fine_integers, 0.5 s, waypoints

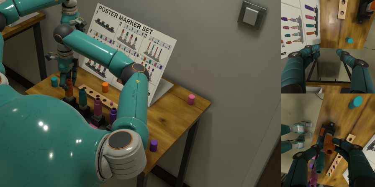R 409 189 117, 1 1 -100, 97 24 1, 20, tips 0 -19 145, 12 17 146, -12 19 147. L 591 297 172, 1 0 -100, -98 18 -1, 43, tips 0 31 146, 12 -29 147, -12 -29 147. Base. Camera -436 -502 1069, 67 30 -67, 47 -88 7
40947,18914,11721,19336,24750,111,1996,0,-1869,14517,1151,1749,14641,-1152,1925,14688,59112,29710,17177,-20085,24118,-125,4264,0,3051,14564,1151,-2936,14698,-1152,-2911,14674,0,0,0

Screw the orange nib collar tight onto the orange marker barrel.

41006,19060,11712,29376,11292,84,523,0,-548,14005,1152,770,14334,-1152,752,14298,59114,29701,17179,-20083,24119,-126,4258,0,3107,14561,1152,-2946,14691,-1152,-2920,14668,-16,-15,0
